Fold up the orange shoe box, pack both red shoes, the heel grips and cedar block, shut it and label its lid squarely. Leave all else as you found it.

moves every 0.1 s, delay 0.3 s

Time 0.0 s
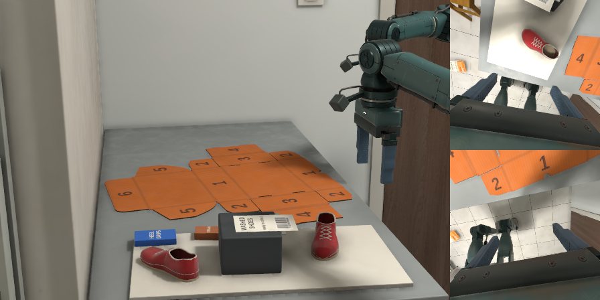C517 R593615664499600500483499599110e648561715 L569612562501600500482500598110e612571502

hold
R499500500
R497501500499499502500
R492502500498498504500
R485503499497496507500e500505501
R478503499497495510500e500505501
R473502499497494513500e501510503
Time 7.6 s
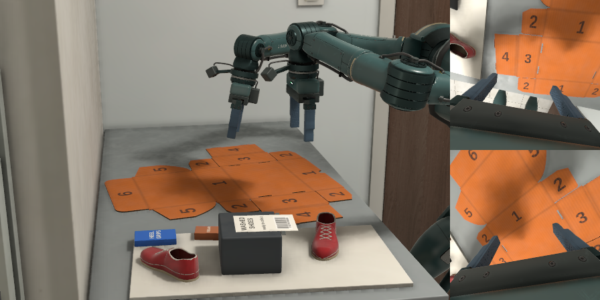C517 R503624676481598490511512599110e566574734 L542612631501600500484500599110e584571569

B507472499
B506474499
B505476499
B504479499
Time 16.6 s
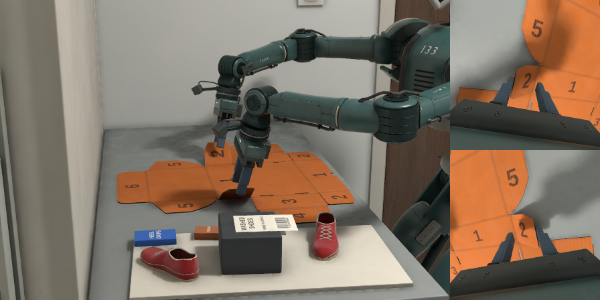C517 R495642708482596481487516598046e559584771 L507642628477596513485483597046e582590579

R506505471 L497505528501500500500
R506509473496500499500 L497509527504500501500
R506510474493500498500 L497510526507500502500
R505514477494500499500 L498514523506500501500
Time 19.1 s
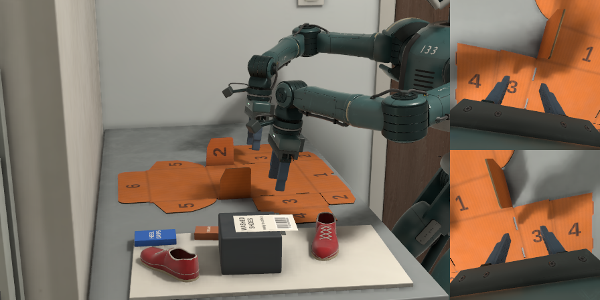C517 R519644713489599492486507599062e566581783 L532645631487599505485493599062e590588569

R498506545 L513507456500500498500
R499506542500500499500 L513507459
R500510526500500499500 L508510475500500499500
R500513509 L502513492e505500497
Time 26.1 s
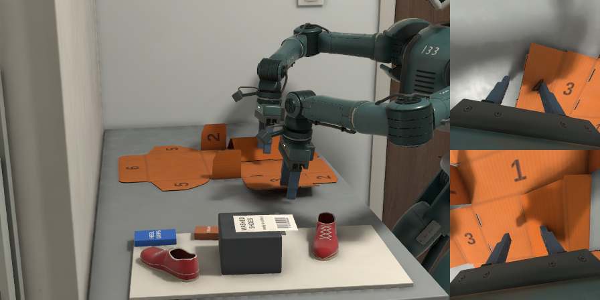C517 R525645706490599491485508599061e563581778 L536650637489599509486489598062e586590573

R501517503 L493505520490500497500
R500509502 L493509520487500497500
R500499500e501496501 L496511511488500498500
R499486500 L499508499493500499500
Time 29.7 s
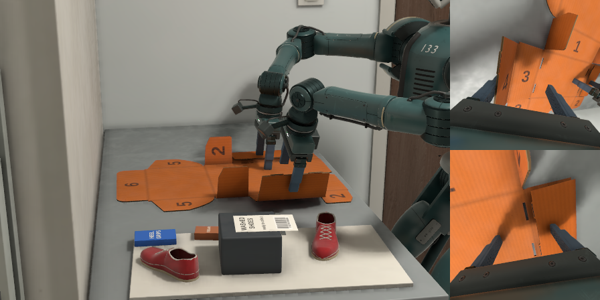C517 R525652703490599505486493599100e557581768 L535638627487594532487466593091e599587561

L496479523495500499500
L495484528494501499500
L494491530492500499500
L494504529492500499500
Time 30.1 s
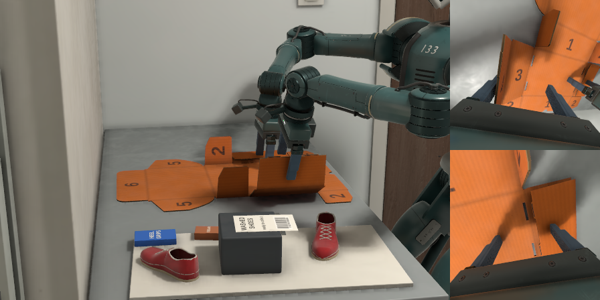C517 R525652703490599505486493599099e557581768 L534631634487595527486471595091e594583565

L495517527492500498500
L497530515494500498500
L499538503496500499500
L500540493498500500500
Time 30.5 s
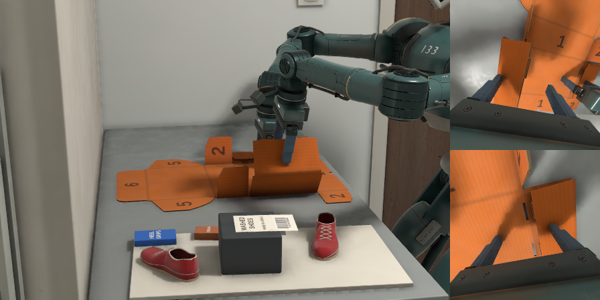C517 R525652703490599505486493599100e557581768 L533630647490599513486485598091e582578579

L501539491
L501531491
L501522493
L500512497
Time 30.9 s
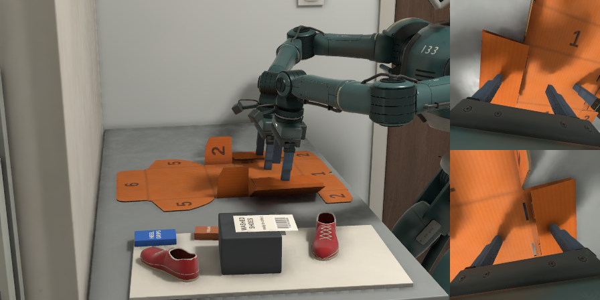C517 R525652703490599505486494599099e557581768 L533644646490599508486491599091e580584580

hold
hold
hold
R499497509498500499500 L501488488498500499500
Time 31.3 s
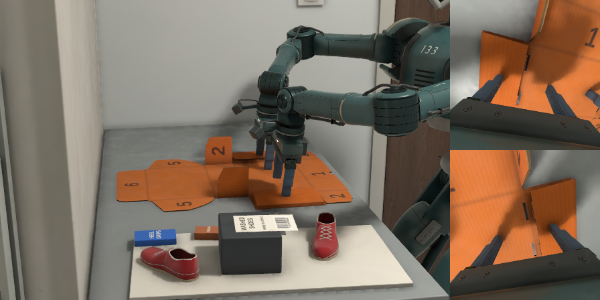C517 R525652703490599505486494599100e557581768 L533650644490599509487490599090e581586579

R497485516494500498500 L503476476497499499500
R495475519491501499500 L505473465
R495472519491500499500 L506479461499500500500
R494476527494500499500 L504488473
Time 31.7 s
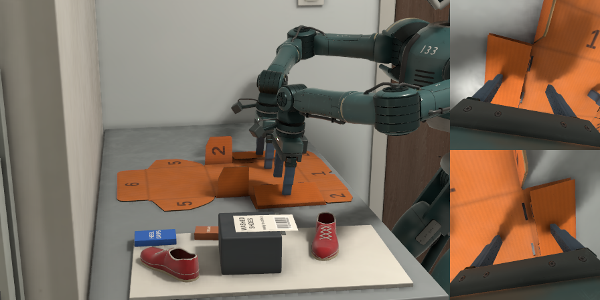C517 R524650706492600501486498599100e559580772 L534645639491599506486492599090e583584576

R494481535
R496489526
hold
hold
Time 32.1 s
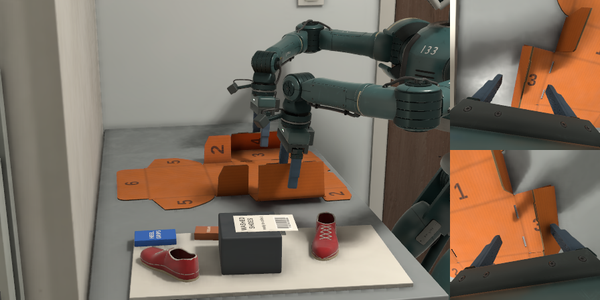C517 R523640715493599492486507599100e565578782 L535639629491599506486493599090e589581569

hold
hold
hold
L500500499
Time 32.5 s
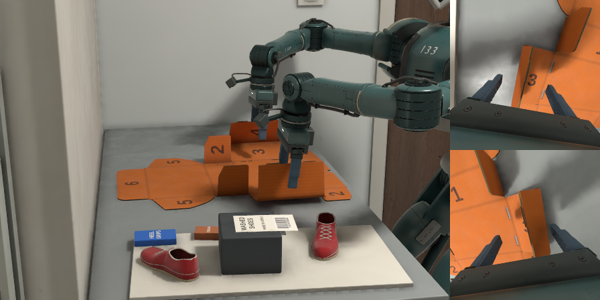C517 R522638719493599492486507599100e568578786 L535639629491599506486493599090e589581569

L501500499
hold
hold
hold
R519502508500500500485 L521502506500500500495
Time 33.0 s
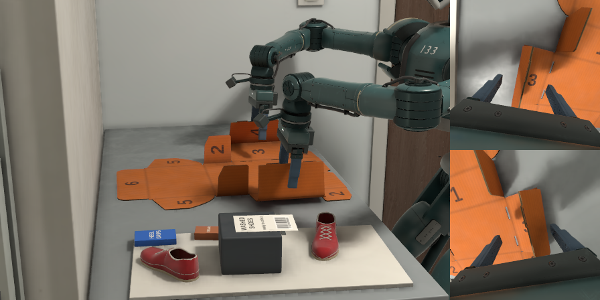C517 R522638719493599492486507599100e568578786 L535639629491599506486493599090e589581569

R539504516500499500500e523499526 L542505511e511498488
R549506520e528500529 L552506514500499500500e513498487
R547509516 L549508515
R542520508500500500500 L542519518500499500500
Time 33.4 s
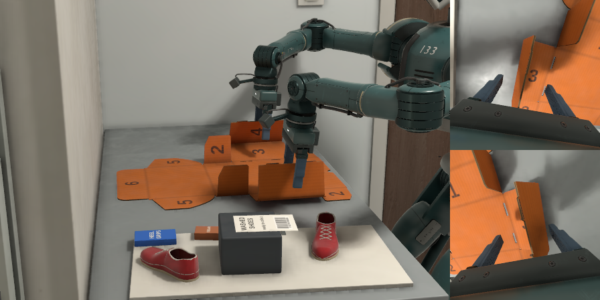C517 R527639721493599492486507599091e570578788 L541640630491599506486493599085e590581568

R536527500500499500500 L534527519
R522526497 L519526514
R508519497 L506520506
R501513498 L500514501
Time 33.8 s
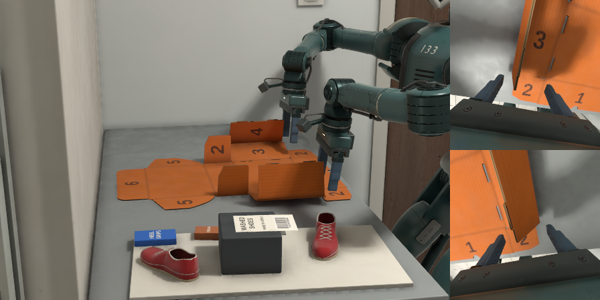C517 R546645726492599492485507599085e581579798 L561645637490599505485493599085e594582565

R500509498 L500509502
R501505493 L499504508
R502503488 L498504513
R502503488 L498503512
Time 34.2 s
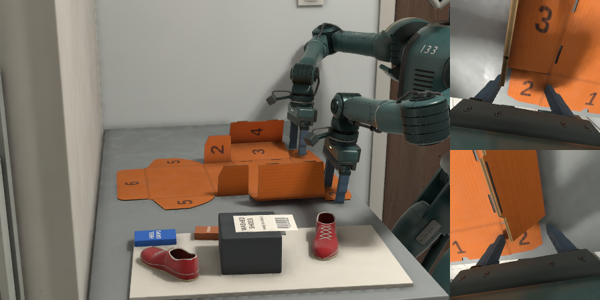C517 R550652725492599492484507599085e581583798 L564653639490599505485493599085e593587566

hold
hold
hold
R501499493 L498499501
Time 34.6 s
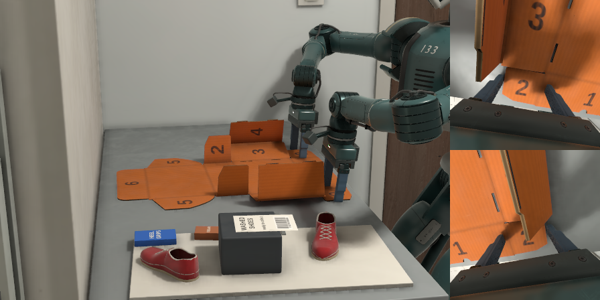C517 R551653722492599494485505599086e578583796 L564653642491600503485496599086e590587569

R501494489 L498494498
R501487486 L499487496
R502481484e492490492 L500481498e505496496
R502480485 L499480498e503487496
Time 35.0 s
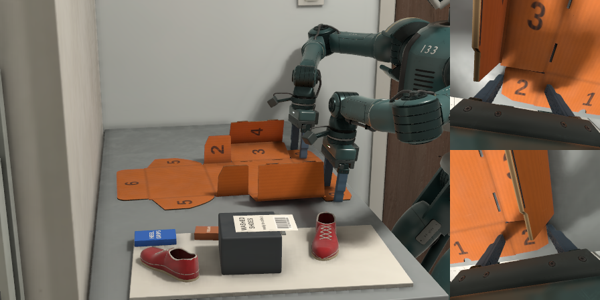C517 R551652721492599493485505599087e577583795 L563653641491600503485495599087e590587568

R502482485 L499482499
R503484483500500500500 L500483500
R503487484 L500487501
R501499494 L500499496
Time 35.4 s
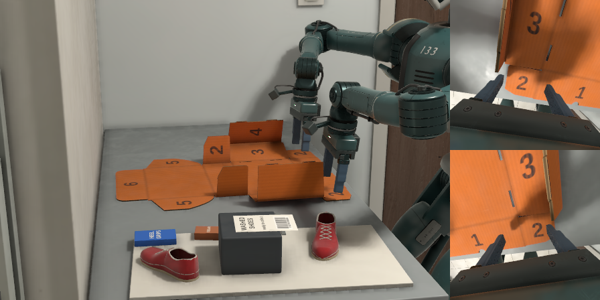C517 R551645715492599492484507599085e574580792 L563646641490599505485493599085e592584567

R498510508499500500500 L501510489501500500500
R495517525494500499500 L504517474506500501500
R493517535489500498460 L506518464510500502460
R495517526 L506518474507500501500
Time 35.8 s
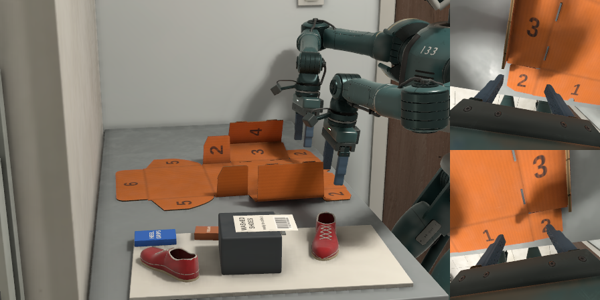C517 R552642711492599492484507599085e570578788 L563643639490599506485493599085e592581567

R498516511497500500500 L502516490
R499511501 L499511499500500500500
hold
R501501499
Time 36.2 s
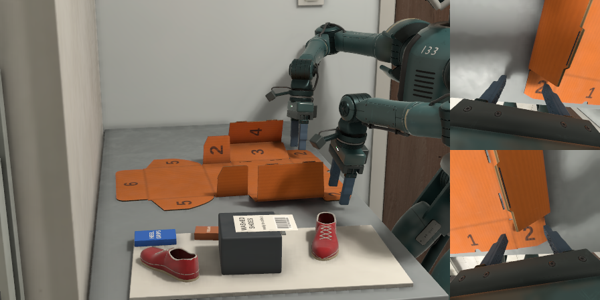C517 R550649722494598482484517597070e582583800 L565650629489598515485483597070e607586556

hold
hold
hold
R501498487506500500540 L496495514498500499540
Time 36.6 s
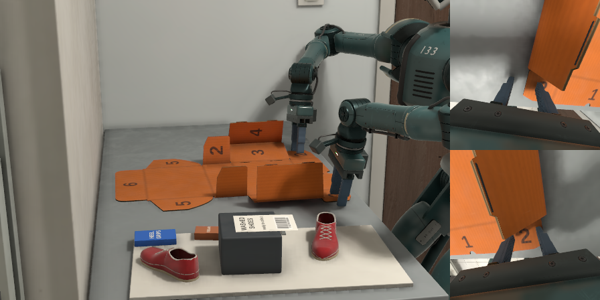C517 R550651722493598482484517597045e583584800 L565652629489598515485483597045e608587556

R502496477510501501500e465493469 L492491528495500499500
R501497481508501501500 L491495536493500499500
L493502535494500499500
R501504500 L497507523
R500508500 L499510508499500500500
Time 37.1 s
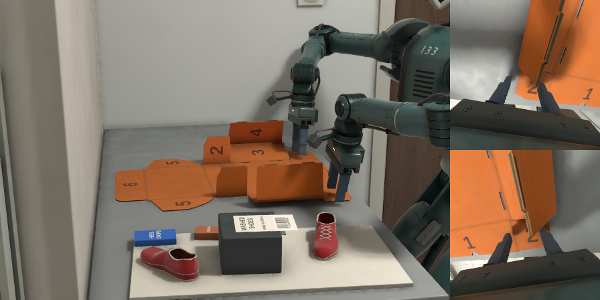C517 R550650716493599490485508599065e573582792 L563650636490599511485488598064e595586564

R500509499 L500509500
R500506498 L500507498
R503506489 L502507488
R506506478 L503506477501501499500
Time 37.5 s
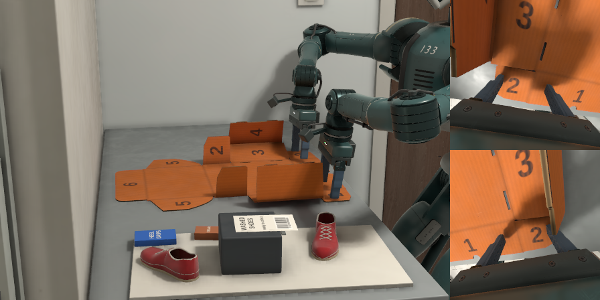C517 R551652715493599492485507599085e573582791 L562652644491599506485493599085e589588570

R507506473499501499500 L504506473
R506504476 L504505476501501500500
R504497485 L503498485501501500500
R502489497 L502490491e510490492
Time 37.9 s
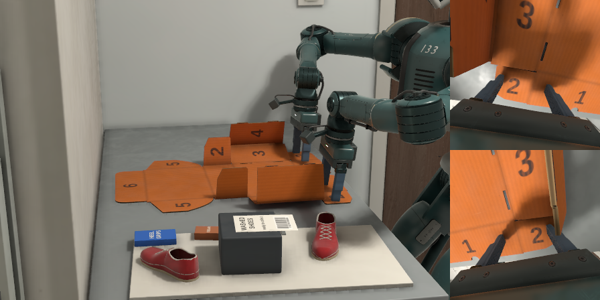C517 R552652709492599493486506599085e567583785 L562652638490599505485494599085e594587565

R498485513 L502485485e516488488
R497487525 L504487476
R497493520 L503493481
hold
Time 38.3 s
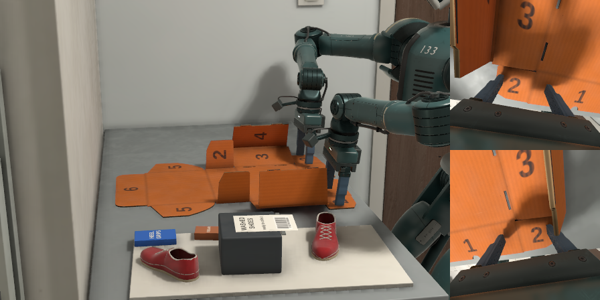C517 R553649705493599492486506599085e567582785 L563650632491599506486493599085e600584560

L500500499
R500500500
R500501500 L500501500
R500509500 L500509502
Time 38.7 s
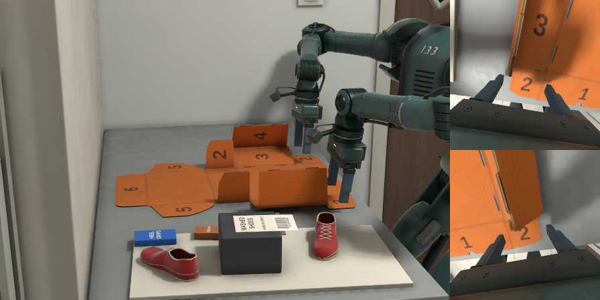C517 R552647712493599492486507599085e571581789 L564647626490599506486492599085e605583557

R501516500500501500500 L500517503
R501516500 L500517502
R500510498e497501496 L499511502
R501505493 L499505508
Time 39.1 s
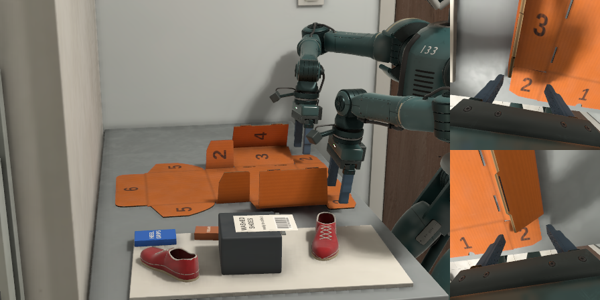C517 R552649712493599492487507599085e571583789 L564650626490599506486493599085e604585558

R501502488 L498503513500500500500
R501502490500500500500 L498503512
hold
hold
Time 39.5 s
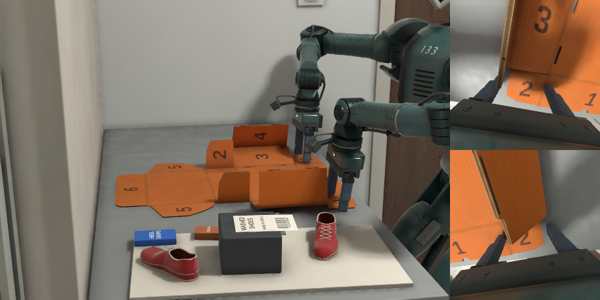C517 R552652711492599492487507599086e569583788 L564653627490599505486494599086e602586559

hold
R500498496 L500498504
R500493495 L500494505
R501486494 L499487506
R502482493 L499481508
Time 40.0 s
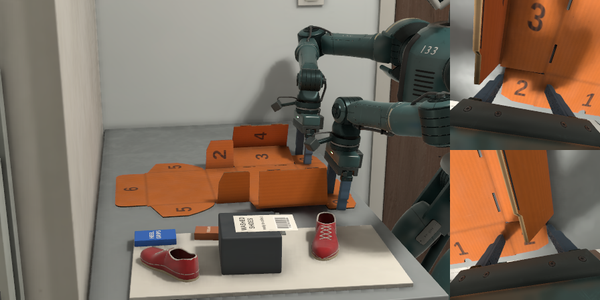C517 R552653709492600494488505599086e568583785 L563653629491600503486495599087e600586561

R502480490 L499480510
R502481488 L499481512
R502484487 L499484514
R502488487 L499487514
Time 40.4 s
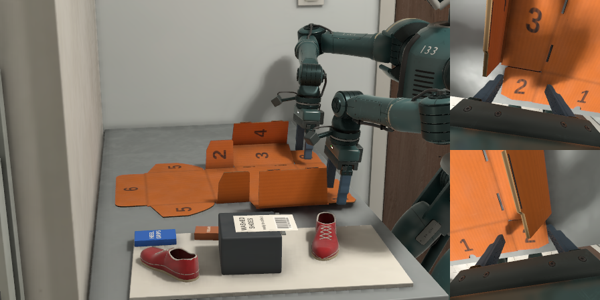C517 R552647708492600494488505599087e567580785 L563647630491599504486495599087e599583561

R501500494 L499499506
R499511505496500500500 L501511495
R496518521491500499500 L503518478508501501500
R495519533487500498460 L505519467513500502460
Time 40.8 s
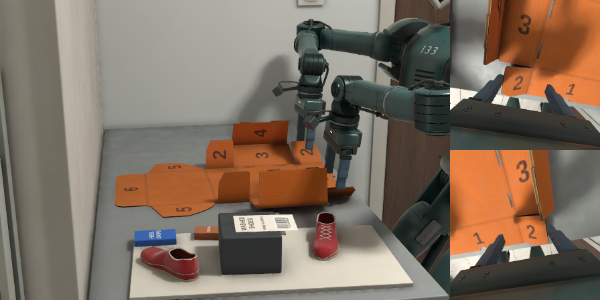C517 R553640705492600495487504599087e565578782 L563641634491600503486495599087e597581563

R497518526491500499460 L504518473509500502460
R499516510 L502516490
R499511501 L499511499501500500500
L500504500
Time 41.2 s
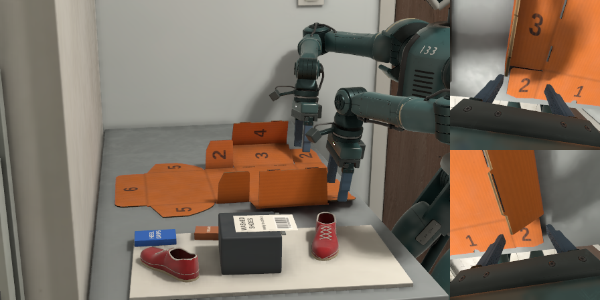C517 R552647715493598483488516598076e578583796 L564648624489598514486484598080e612586553

hold
hold
hold
hold
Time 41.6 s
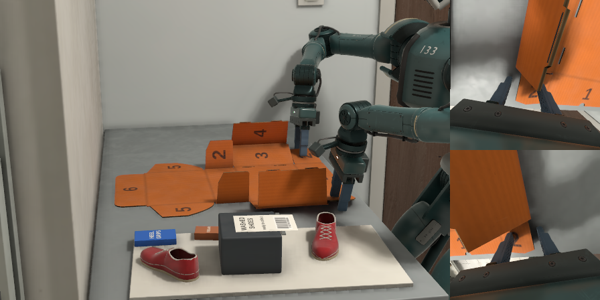C517 R552651716493598482487517598045e578584796 L565652623489598516487483598045e613587553

R499498494e495496494 L498498506e492495503
R499495488 L497495512e487495506
R500488487500500499500 L497488513
R502481488 L498481513
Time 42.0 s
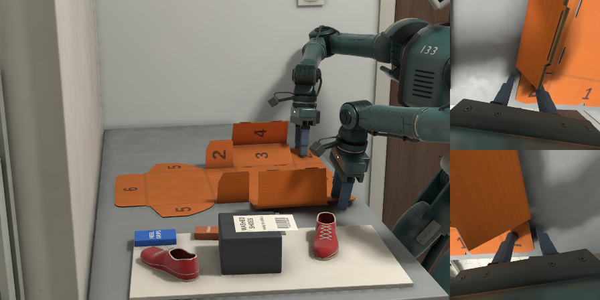C517 R551651715493598482487517598045e577584795 L564651624489598516487483598045e612586554

R504477482 L498477519
R505478476 L497478524
R506483472 L497483529
R505488471 L496488529
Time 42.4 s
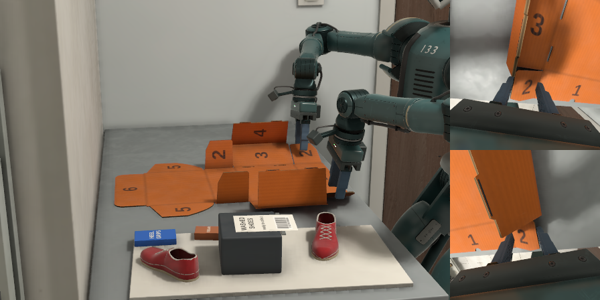C517 R551645711494598483488516598047e574582793 L563645628489598515486484598047e608584555

R505495472 L496496529
R505502473498500500500 L496503527501500500500
R504507473495500499500e489502483 L497507526504500500500
R504509474493500499500 L497509525507500501500
